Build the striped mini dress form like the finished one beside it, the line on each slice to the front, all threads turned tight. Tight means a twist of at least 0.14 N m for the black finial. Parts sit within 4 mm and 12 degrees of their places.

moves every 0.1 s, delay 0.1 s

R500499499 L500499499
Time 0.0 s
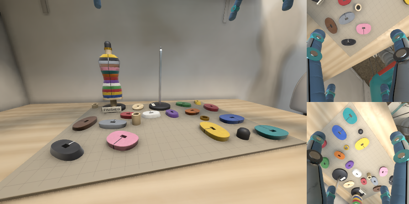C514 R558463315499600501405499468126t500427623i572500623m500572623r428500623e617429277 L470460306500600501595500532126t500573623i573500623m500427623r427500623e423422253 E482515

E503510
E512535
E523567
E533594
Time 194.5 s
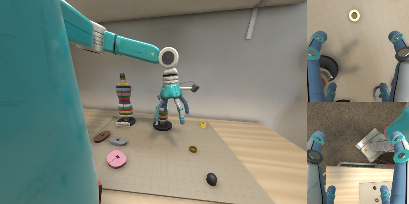C518 R578459214489594468436518575126t500427623i572500623m500572623r428500623e587422160 L516549345512599494532490406122t500568623i568500623m500432624r432500624e439476355 E556518

L459515482496500491500t500497501i494500502m500505501r505500501
L457517477497500493500t500503500i497500500m500502500r502500500
L456518474498500495500t500500499m500503499r503500499
L456517473498499497500t500498499m500502499r502500499
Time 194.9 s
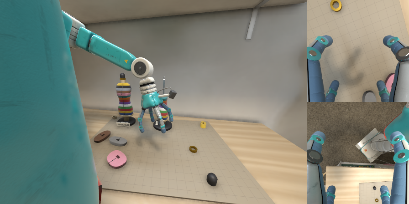C518 R578458214489594468436518575126t500427623i572500623m500572623r428500623e588422160 L497557336526596488530480407107t500561624i558500624m500441624r440500624e418469348 E556518

L457516472498499498500t500498500i499500500m500501500r501500500
L460515473499500498500t500494501i492500501m500508501r508500501
L463514476499500498500t500499500i498500500m500503500r503500500
R500499500 L471511481t500495500i493500500m500508500r508500500
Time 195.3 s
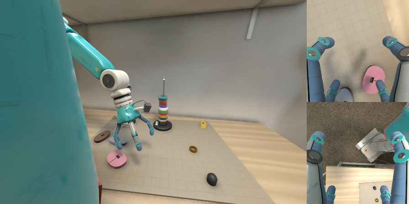C518 R578458214489594468436518575126t500427623i572500623m500572623r428500623e588422160 L481564325530595486529477407102t500558623i556500624m500443624r443500624e412465344 E556518

L480507487499500499500t500501499i504500499m500496499r496500499
L489503493
hold
Lt500501500i503500500r498500500
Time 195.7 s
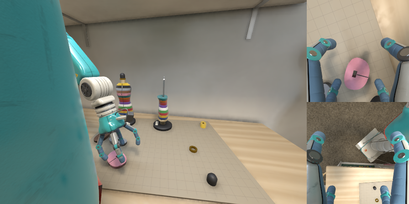C518 R578458214489594468436518575126t500427623i572500623m500572623r428500623e588422160 L471567319531594485529476407100t500557623i556500623m500444623r443500623e409463342 E556518

hold
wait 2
L500500500
hold
L500499500
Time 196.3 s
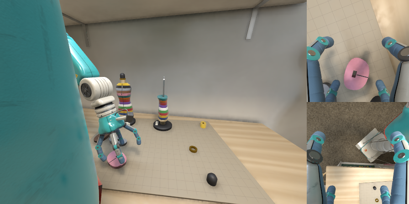C518 R578458214489594468436518575126t500427623i572500623m500572623r428500623e588422160 L471568319531594485529476407102t500558623i558500623m500442623r442500623e409463342 E556518

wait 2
L500511501
L500522501
L499524501
L499519500
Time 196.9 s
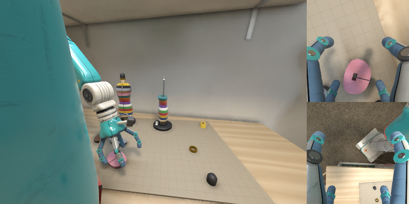C518 R578458214489594468436518575126t500427623i572500623m500572623r428500623e588422160 L472573320531594485529476407102t500558623i558500623m500442623r442500623e410468344 E556518

L500510499
L500502500
hold
hold
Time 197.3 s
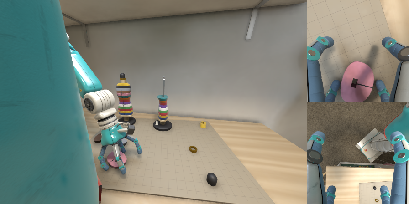C518 R578458214489594468436518575126t500427623i572500623m500572623r428500623e588422160 L472578320531594485529476407102t500558623i558500623m500443623r442500623e411473345 E556518

Lt500490500i492500500m500509500r508500500
Lt500488500i489500500m500511500r512500500
Lt500493500i494500500m500501500r505500500
Lt500498500i495500500m500506500r505500500
Lt500493500i487500500m500515500r513500500
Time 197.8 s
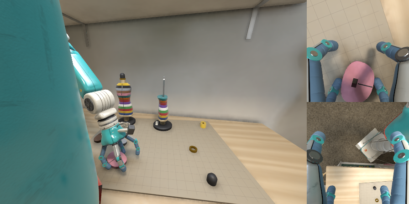C518 R578458214489594468436518575126t500427623i572500623m500572623r428500623e588422160 L472578320531594485529476407086t500548623i550500623m500449623r450500623e411473345 E556518

Lt500486499i477500497m500526497r524500497
Lt500486498i479500496m500525496r524500496
Lt500504500i507500500m500501500r502500500
hold
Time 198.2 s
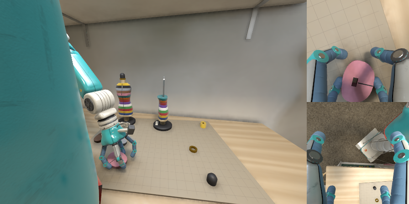C518 R578458214489594468436518575126t500427623i572500623m500572623r428500623e588422160 L472578320531594485529476407068t500535622i530500621m500453623r453500623e411473345 E556518

Lm500502500r503500500
hold
Lm500504499r505500499
L500493500t500501500m500505499
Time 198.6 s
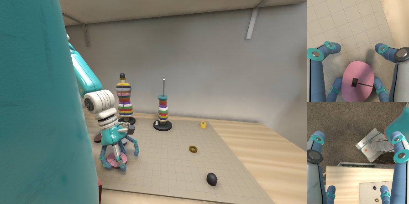C518 R578458214489594468436518575126t500427623i572500623m500572623r428500623e588422160 L472578320531594485529476407081t500545623i545500623m500451623r451500623e411473345 E556518

L500483500r506500499
L502475506501502500500m500506500
L505471517501504500500m500507500r506500500
L508470526500505500500r506500500
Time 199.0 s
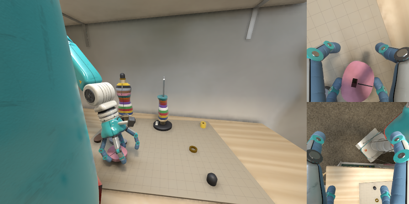C518 R578458214489594468436518575126t500427623i572500623m500572623r428500623e588422160 L472571322531594485527476407081t500546623i546500623m500451623r452500623e410468343 E556518

L511469532500507500500m500508500r507500500
L512468535500508500500m500508500
L513467537500508500500m500509500r508500500
L514465539500509500500
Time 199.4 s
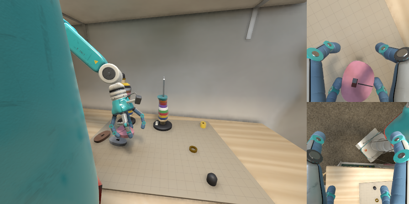C518 R578458214489594468436518575126t500427623i572500623m500572623r428500623e588422160 L477557336529594482518477404081t500546623i546500623m500452623r452500623e409458340 E556518

L514464540499510500500m500510500
L514463540499511499500r509500500
L514462538500511499500m500510500
L514462537500511500500m500510500r510500500
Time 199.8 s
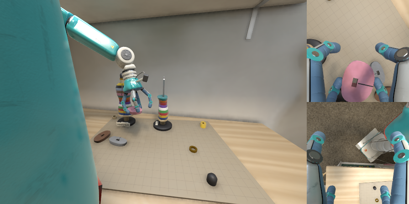C518 R578458214489594468436518575126t500427623i572500623m500572623r428500623e588422160 L483541354526594477503476403080t500546623i546500623m500452623r452500623e410457340 E556518

L514461537500512500500
L514460535501514500500m500511500r511500500
L515459533501515500500e525509515
L517459532500517500500r511500499e533509517
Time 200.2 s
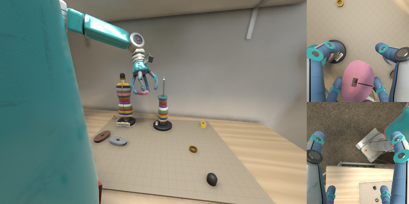C518 R578458214489594468436518575126t500427623i572500623m500572623r428500623e588422160 L489524370521594473484476404080t500546623i546500623m500452623r452500623e416461345 E556518

L522461531500519500500m500512499r512500499e542512518
L526466529501519501500e551511517
L529470527501518501500r512500499e559508514
L529475524501517500500m500513499e560502508
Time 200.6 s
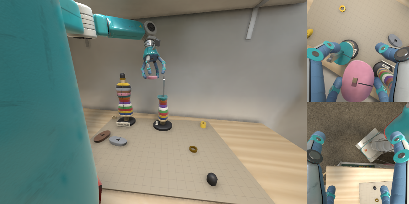C518 R578458214489594468436518575126t500427623i572500623m500572623r428500623e588422160 L501506384511594467455476414080t500546623i546500623m500452624r452500623e441466354 E556518

L523482518501514500500r513500498
L515488511501509500500m500513498
L506494505500504500500
Lm500514498r513500499
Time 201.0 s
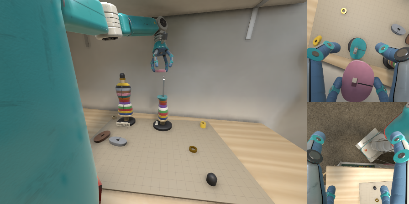C518 R578459214489594468436518575126t500427623i572500623m500572623r428500623e588422160 L508501390507594466442476422080t500546623i546500623m500452623r453500623e456466355 E556518

hold
Lr514500499
Lm500515498
hold
L499498499r515500499
hold
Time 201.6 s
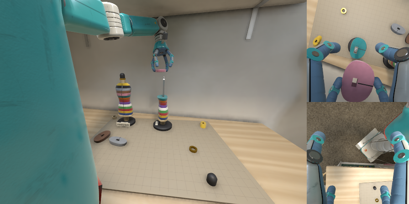C518 R578459214489594468436518575126t500427623i572500623m500572623r428500623e588422160 L508501390507594466442476422079t500546623i546500623m500453623r453500623e458466355 E556518

hold
L501501487501501500500m500515498
L503503474501502500500r516500498
L503503470501502500500m500516498
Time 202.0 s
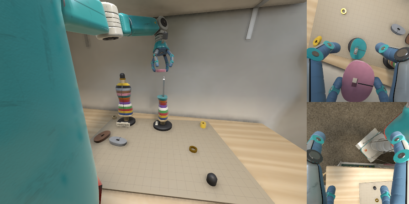C518 R578459214489594468436518575126t500427623i572500623m500572623r428500623e588422160 L509502388506594467442476422079t500546623i546500623m500453623r452500623e455466355 E556518

L503502473500502500500
L502502481r517500498
L501502489500501500500
L500506495
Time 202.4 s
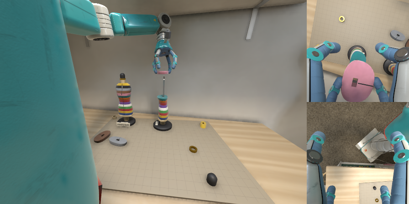C518 R578459214489594468436518575126t500427623i572500623m500572623r428500623e588422160 L510504377505594467440477424079t500546623i546500623m500453623r453500623e448466355 E556518

L499511498m500517498r518500498
L499512499
L499511500
L499506500
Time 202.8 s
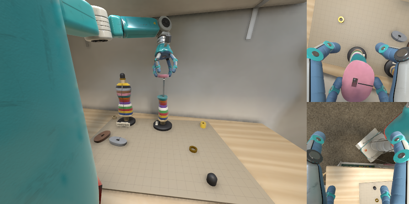C518 R578458214489594468436518575126t500427623i572500623m500572623r428500623e588422160 L510508376505594467439477424079t500546623i546500623m500453623r453500623e447468355 E556518

Lr519500498
hold
Lm500518498
L499497500
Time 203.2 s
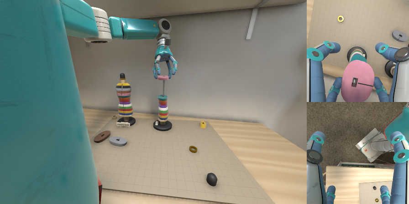C518 R578459214489594468436518575126t500427623i572500623m500572623r428500623e588422160 L510510376505594467439477424079t500546623i546500623m500453623r453500623e447468355 E556518

L499487500r519500498
L499478502
L498482514500499500500
L496491528499497500500m500519498
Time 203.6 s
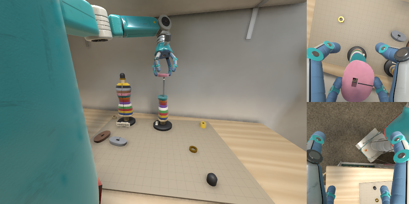C518 R578458214489594468436518575126t500427623i572500623m500572623r428500623e588422160 L510505376505594467439477424079t500546623i546500623m500453623r453500623e447467355 E556518

L495497532r520500497
L495499527500498500500
L496499514m500520498
L498498504
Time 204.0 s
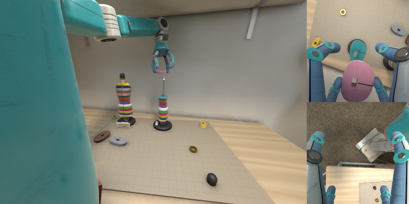C518 R578458214489594468436518575126t500427623i572500623m500572623r428500623e588422160 L508503388506594466442476422080t500546623i546500623m500453623r453500623e456467355 E556518

L499498500
hold
L500499497m500521498r520500497
L501498487501502500500
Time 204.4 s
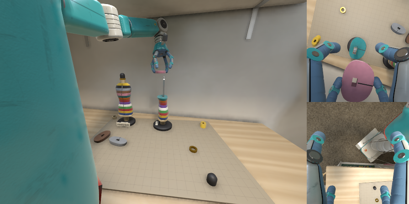C518 R578458214489594468436518575126t500427623i572500623m500572623r428500623e588422160 L508503390506594467443476422080t500546623i546500623m500453623r453500623e457467355 E556518

L502498476502503500500
L502499472502504500500m500521497r521500497
L503500473502503500500
L502501481501502500500m500522496
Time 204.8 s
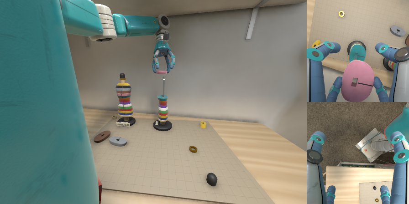C518 R578458214489594468436518575126t500427623i572500623m500572623r428500623e588422160 L509503382505595469439478424080t500546623i546500623m500453624r453500623e450467355 E556518

L501502489
L500506495500501499500
L499511498
L499512499m500522496e497502500
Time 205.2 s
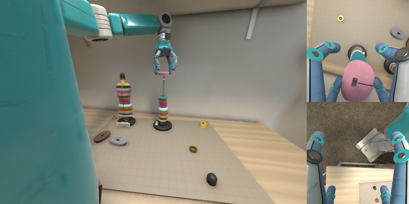C518 R578459214489594468436518575126t500427623i572500623m500572623r428500623e588422160 L510505376504595470438479425079t500546623i546500623m500453623r453500623e447467355 E556518

L499511500e498501500
Lr522500497
L499501500
Lm500522496
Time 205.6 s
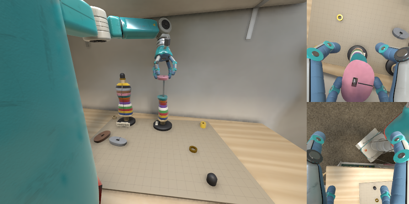C518 R578459214489594468436518575126t500427623i572500623m500572623r428500623e588422160 L510510376505595470437479425079t500546623i546500623m500453623r453500623e446468355 E556518

hold
L500498500
L500488500r523500496
L499478502
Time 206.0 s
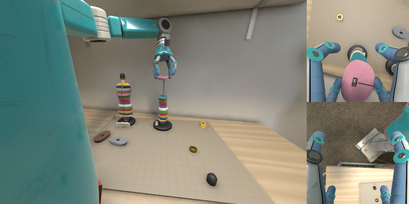C518 R578459214489594468436518575126t500427623i572500623m500572623r428500623e588422160 L510510376504595470437479425079t500546623i546500623m500454623r453500623e446468355 E556518

L497481514499498500500
L496490528498496500500
L495497532497496500500m500523495
L496498528498496500500r524500496
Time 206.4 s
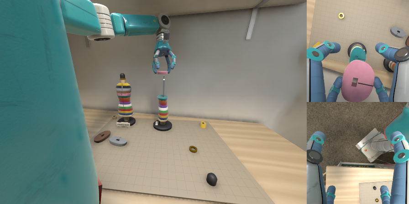C518 R578458214489594468436518575126t500427623i572500623m500572623r428500623e588422161 L509503382505595468440478423079t500546623i546500623m500454623r453500623e451466355 E556518

L497498515
L498498504
L499498500500500500500
hold
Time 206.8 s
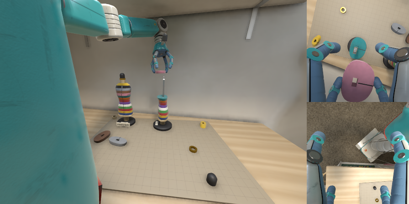C518 R578459214489594468436518575126t500427623i572500623m500572623r428500623e588422160 L508503390506594466443476422079t500546623i546500623m500454623r453500623e457467355 E556518

L500499499r524500495
Lr525500495
hold
hold
